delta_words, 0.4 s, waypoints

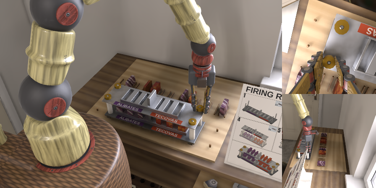R 165 826 914, 0 100 0, -99 0 12, 27. Base. Camera 956, -5 63 77, 100 8 0

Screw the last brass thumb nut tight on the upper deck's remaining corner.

R left 1 away 2 cw 35 open 10 B500500500
